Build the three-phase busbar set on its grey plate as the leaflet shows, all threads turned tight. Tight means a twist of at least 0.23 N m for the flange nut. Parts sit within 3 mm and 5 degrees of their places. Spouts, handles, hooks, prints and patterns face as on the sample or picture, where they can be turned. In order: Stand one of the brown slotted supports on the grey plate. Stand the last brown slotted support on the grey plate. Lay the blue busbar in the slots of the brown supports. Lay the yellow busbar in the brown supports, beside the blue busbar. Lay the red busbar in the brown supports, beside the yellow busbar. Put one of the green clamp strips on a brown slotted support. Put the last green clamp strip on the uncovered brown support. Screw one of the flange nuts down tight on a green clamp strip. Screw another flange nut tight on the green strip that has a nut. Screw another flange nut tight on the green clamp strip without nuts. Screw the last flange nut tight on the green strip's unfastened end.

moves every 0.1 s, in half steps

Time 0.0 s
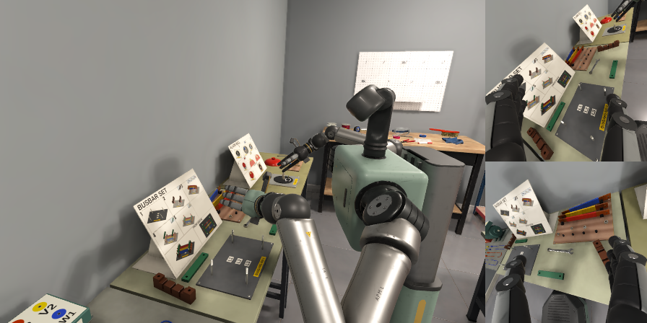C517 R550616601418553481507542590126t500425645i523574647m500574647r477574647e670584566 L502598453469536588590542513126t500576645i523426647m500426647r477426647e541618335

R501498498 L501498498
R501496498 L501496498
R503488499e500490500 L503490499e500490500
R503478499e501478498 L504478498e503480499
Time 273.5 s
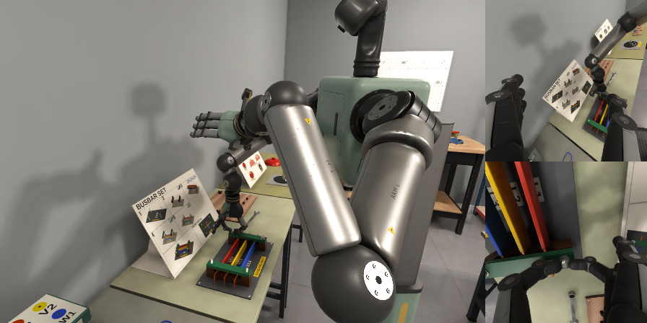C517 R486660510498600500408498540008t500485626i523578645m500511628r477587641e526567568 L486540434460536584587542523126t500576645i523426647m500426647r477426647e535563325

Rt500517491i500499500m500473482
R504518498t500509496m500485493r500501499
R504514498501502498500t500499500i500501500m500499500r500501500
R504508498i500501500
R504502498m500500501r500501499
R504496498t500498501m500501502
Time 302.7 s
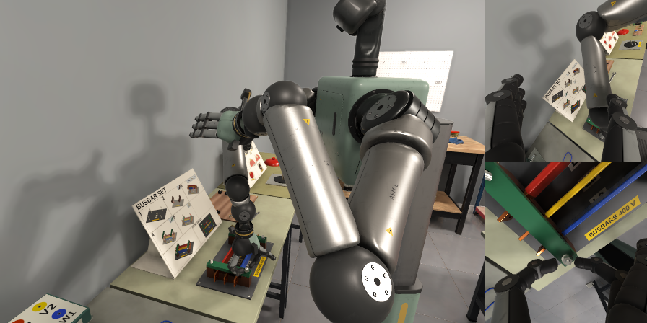C517 R502659449505600505573494568023t500479629i523602629m500519631r477602629e488541502 L485540434460536584588542523126t500576645i523426647m500426647r477426647e535563325

R502500504498394499500e501500487
R502498504498392499500e501500491
R501498503500392500500e501494482
R503498502504392500500e501486466
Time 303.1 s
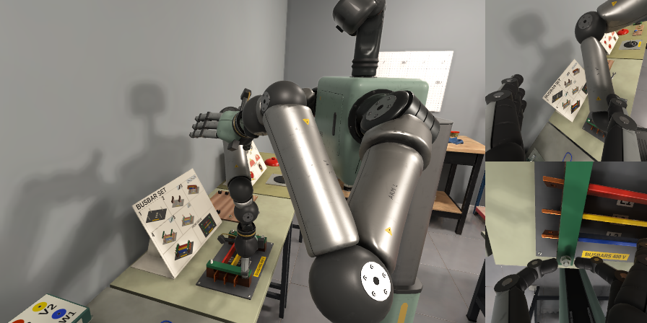C517 R502659450500600507502493600023t500479629i523602629m500519631r477602629e488541500 L485540434460536584588542523126t500576645i523426647m500426647r477426647e535563325

R502498501512394503500e504494456
R503498502516392505500t500503500m500497500e508508458
R503498502512394507500t500505500m500495500e507512476
R502500504506406506500e504514498
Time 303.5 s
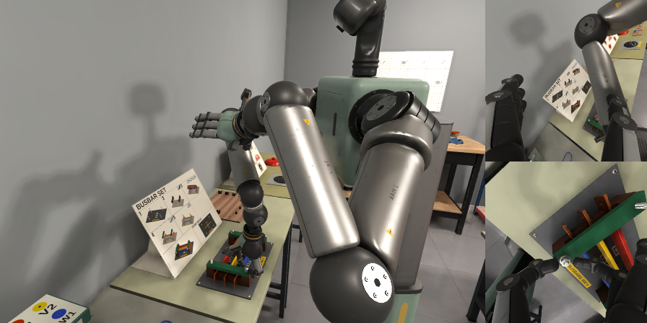C517 R502659449487598513431482570017t500481629i523602629m500517631r477602629e489541492 L485540434460536584588542523126t500576645i523426647m500426647r477426647e535563325

R502500504502432504500t500504500m500495500e500512512
R501500503502458501500t500503500m500495500
R501498503500482500500t500499499m500498499
Rt500502498i500497503m500496497r500497503
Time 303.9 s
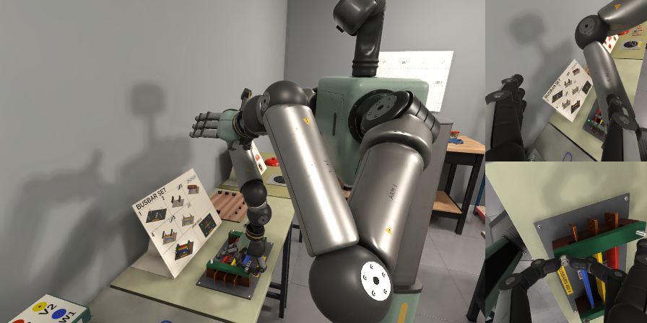C517 R502659450483598510415481549012t500483629i523602629m500512630r477602629e489542493 L485540434460536584588542523126t500576645i523426647m500426647r477426647e535563325

Rt500504496i500494505m500493495r500494505
Rt500505496i500494505m500492495r500494505
Rt500507497i500494505m500491496r500494505
Ri500494505r500494505
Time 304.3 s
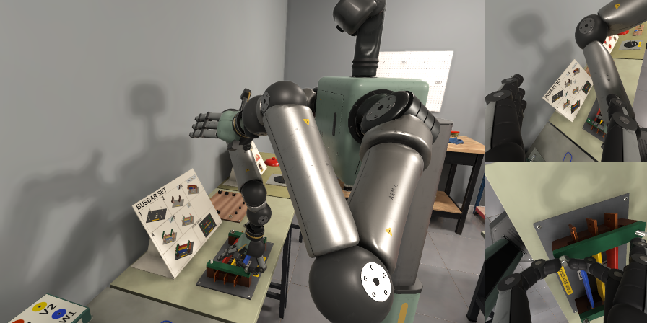C517 R502659450483598510415481549009t500484628i523596635m500511629r477596634e489542493 L485540434460536584588542523126t500576645i523426647m500426647r477426647e535563325

R503500502500510500500i500493505r500493505
R503500502500524500500t500507497i500493505m500490495r500493505
R504500500498552499500i500494504r500493504
R504502500495584497500i500494504r500493504
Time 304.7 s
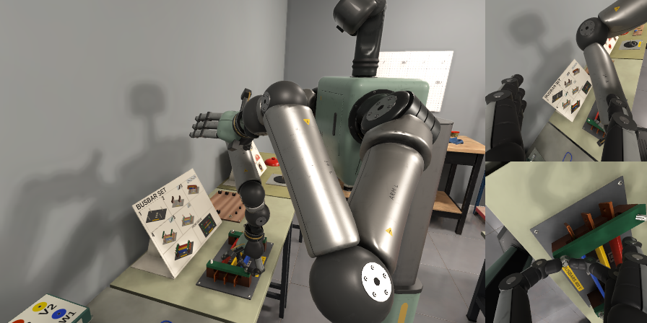C517 R502659449487598513432482571008t500486628i523589640m500511630r477588640e490544494 L485540434460536584588542523126t500576645i523426647m500426647r477426647e535563325

R504502500490602494500
R504502500483606493500r500494503
R504502500484608495500r500494503
R505502499491608499500
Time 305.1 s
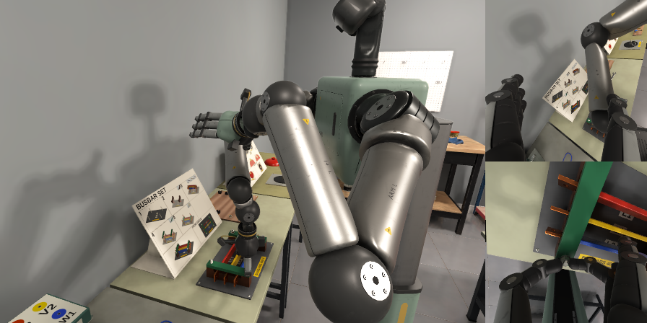C517 R502659450500600507504493600007t500486628i523585642m500511629r477581644e490550505 L485540435460537584588542523126t500576645i523426647m500426647r477426647e535563325

R505502499496608500500r500496502
R506502497498608499500
R505502496500610500500e511528520
R503502495502606501500e504508509
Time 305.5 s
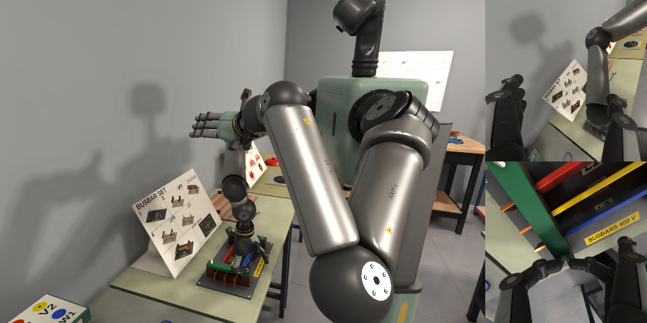C517 R502659450505600504574494566007t500486628i523585642m500511629r477579645e492557512 L485540434460537584588542523126t500576645i523426647m500426647r477426647e535563325

R503502495502608501500
R503502495500608500500
R502502497500608500500e514526524
R500502496502610501500e508514518
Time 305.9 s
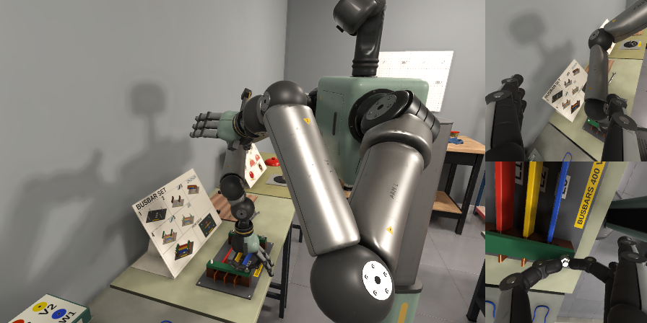C517 R502659449506600500600494493007t500486628i523585642m500511629r477578645e495560516 L485540435460537584588542523126t500576645i523426647m500426647r477426647e535563325

R500502496502608501500e504506514
R500502496502608501500
R499502497502608501500
R499502497499608502500e515522518
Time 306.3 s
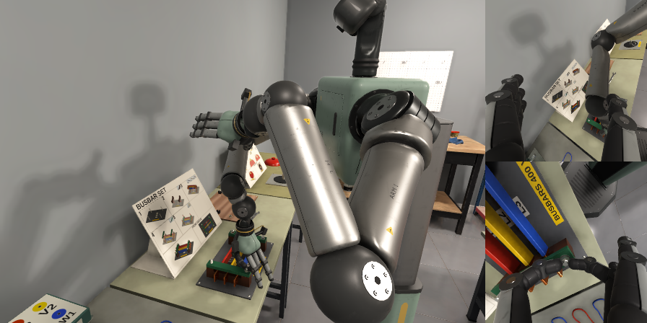C517 R502659449504600496564494424007t500485628i523585642m500511629r477578645e497564520 L485540434460536584588542523126t500576645i523426647m500426647r477426647e535563325

R498502499499610502500e505506512
R498502499502610501500
R499502502502606501500e505508503
R499502502502610501500e502502501
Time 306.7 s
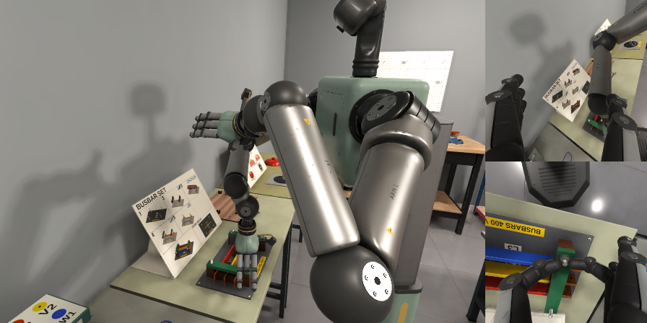C517 R502659449499600494489494401007t500485628i523585642m500511629r477578645e498566523 L485540434460536584588542523126t500576645i523426647m500426647r477426647e535563325

R501502503499608502500e503506502
R500502504498608503500e502504501
R502502504494606506500
R504504505490608513500r500499500e517524507
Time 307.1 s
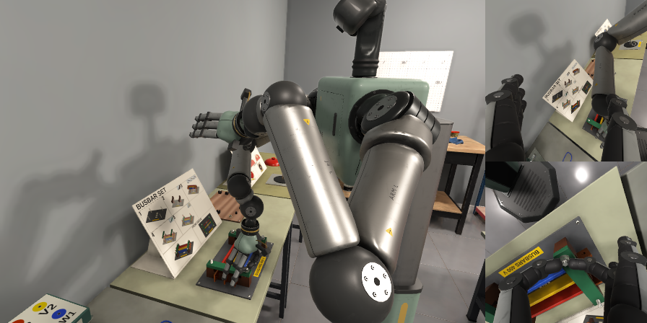C517 R501659449491599494421489439007t500485628i523585642m500511629r477578645e499567523 L485540434460536584588542523126t500576645i523426647m500426647r477426647e535563325

R504504505492590514500t500503499m500495498
R504504505496562511500t500500501m500499500r500501500
R504502505500526504500t500499501m500500499r500501500
R502502504501490498500t500498500m500501499
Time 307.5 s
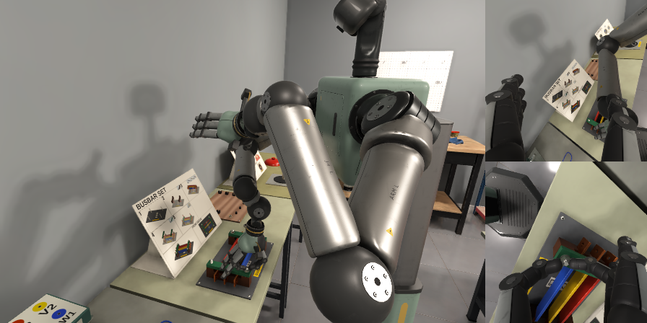C517 R501659449483599495406483471009t500485628i523585642m500512629r477579645e501571522 L485540434460536584588542523126t500576645i523426647m500426647r477426647e535563325

R501500503502452492500t500498500m500501500
R501500503505420487500t500497500m500502501
R500498500507404488500t500494500i500502499m500506501r500503499e479466492
R501498498505400491500t500495500i500509494m500508501r500513493
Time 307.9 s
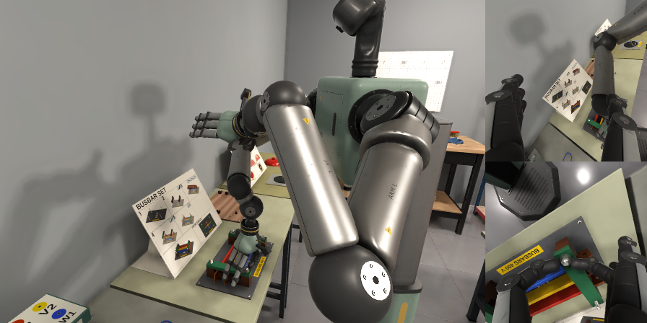C517 R501659449495600494438492422016t500481628i523586642m500515630r477580644e499567523 L485540435460537584588542523126t500576645i523426647m500426647r477426647e535563325

R501498498503398495500i500513491m500507501r500514492
R500498500501398498500m500503501r500512492
R500498500500398500500t500499501r500509493e484470488
R502498501497398501500i500505495r500509493
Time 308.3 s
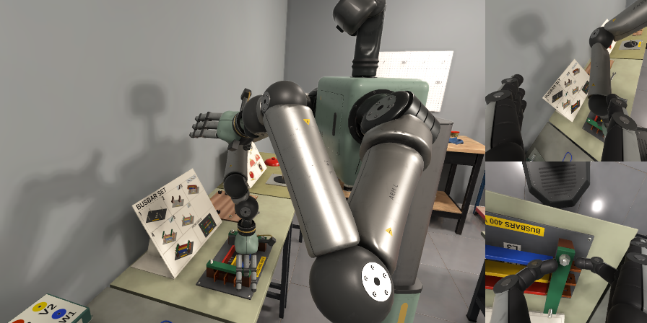C517 R501659449501600494510494401023t500479628i523598634m500520631r477595636e495561521 L485540434460536584588542523126t500576645i523426647m500426647r477426647e535563325

R502498501497396501500i500504496r500509493e484466484
R502500501498398499500i500504496
R500498500500396500500i500504496r500503497
R502498501500398500500i500507494
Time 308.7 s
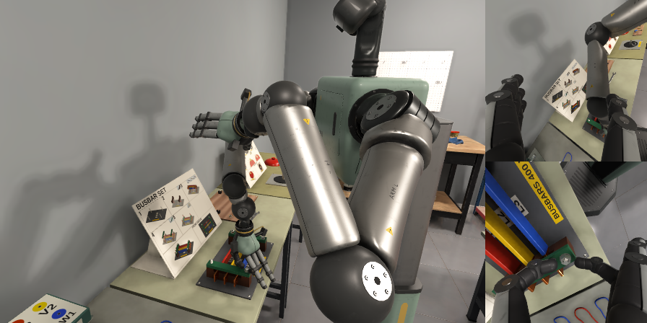C517 R501659449504600496576494435023t500478629i523597634m500520631r477601630e492554516 L485540434460536584588542523126t500576645i523426647m500426647r477426647e535563325

R503498499498400499500e486466469
R503500502498398499500i500504496
R502498504497398501500i500502498r500502498
R503498502497398501500
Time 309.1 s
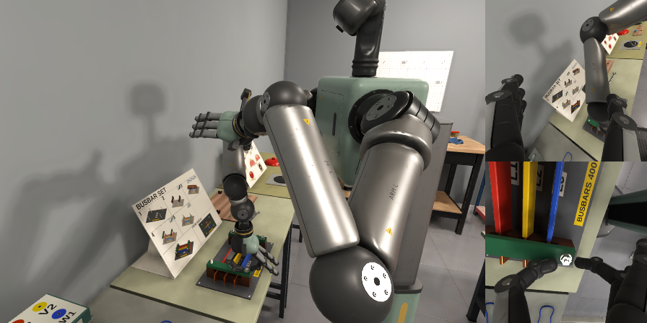C517 R502659449506600500600494506023t500478629i523602629m500520631r477598633e489547509 L485540434460536584588542523126t500576645i523426647m500426647r477426647e535563325

R502498501500398500500
R501498503500398500500r500505496
R503498502498398499500t500504500m500496500e496476470
R503498502498400499500t500505500m500495500e500494484
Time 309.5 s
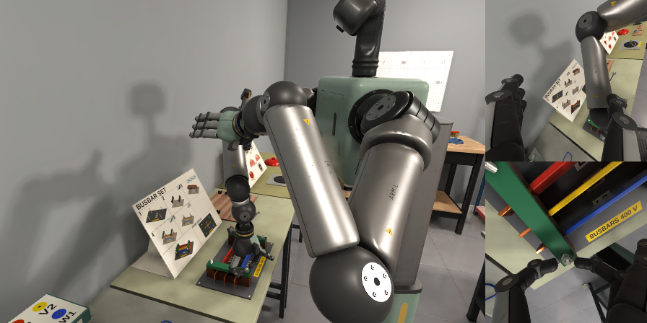C517 R502659449504600505568494573021t500480629i523603629m500518631r477600631e488541502 L485540434460536584588542523126t500576645i523426647m500426647r477426647e535563325

R502500504499414502500m500495500
R502500504499442502500t500504500m500495500e500500496
R501498503500468500500t500503500m500495500
Rt500503500m500501500
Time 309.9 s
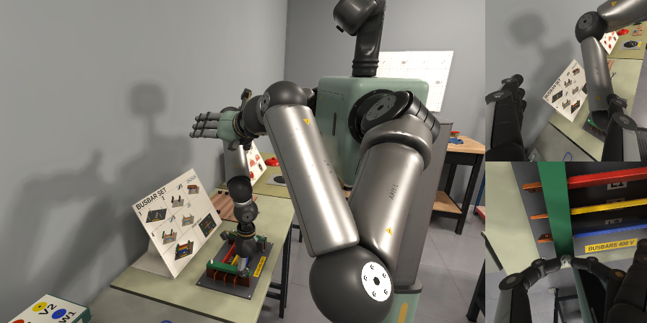C517 R502659449502600506535494593012t500484629i523603629m500514631r477601630e488541500 L485540434460536584588542523126t500576645i523426647m500426647r477426647e535563325

Rt500504500m500501500
Rt500500499i500499501m500497499r500501499
Rt500502498i500496503m500492497r500499501
Rt500503496i500494505m500488494r500496504
R503500502500502500500t500502498i500494505m500491496r500494505
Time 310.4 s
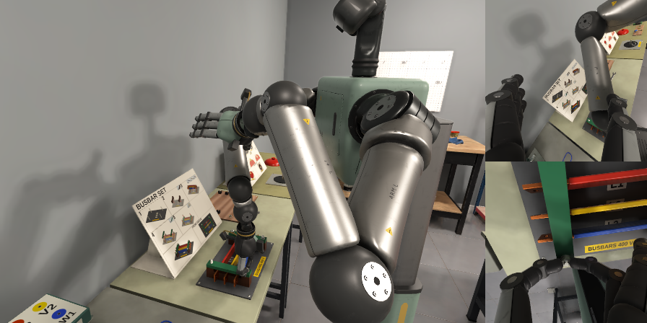C517 R502659449502600506536494593008t500486628i523599632m500512630r477599632e488541500 L485540434460536584588542523126t500576645i523426647m500426647r477426647e535563325

R502500501498516499500t500500499i500494505m500495497
R502500501497536501500t500501499i500494505m500495497r500496503
R502500501499566502500t500502499i500493505m500494497
R503500499502590501500t500503499m500492496r500497502
